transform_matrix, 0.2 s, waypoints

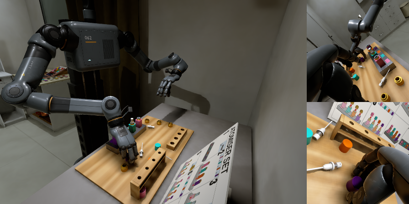R 545 -174 32, 0 0 -100, 98 -19 0, 36, tips 17 21 123, 26 73 124, 6 73 124, -13 40 66. L 447 193 181, 5 -34 -94, -12 93 -35, 96, tips 17 13 122, 29 -106 123, 6 -107 125, -18 -107 121. Camera 925 -482 493, -58 70 -40, 76 65 4
right matrix: 0.194 0.981 0.000 0.545 0.981 -0.194 0.000 -0.174 0.000 0.000 -1.000 0.032; gripper: 0.036; thumb: 0.017 0.021 0.123; index: 0.026 0.073 0.124; middle: 0.006 0.073 0.124; ring: -0.013 0.040 0.066
left matrix: -0.991 -0.120 0.054 0.447 -0.131 0.930 -0.343 0.193 -0.010 -0.347 -0.938 0.181; gripper: 0.096; thumb: 0.017 0.013 0.122; index: 0.029 -0.106 0.123; middle: 0.006 -0.107 0.125; ring: -0.018 -0.107 0.121

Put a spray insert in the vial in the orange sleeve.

right matrix: 0.186 0.983 0.000 0.545 0.983 -0.186 0.000 -0.174 0.000 0.000 -1.000 0.049; index: 0.026 0.072 0.124
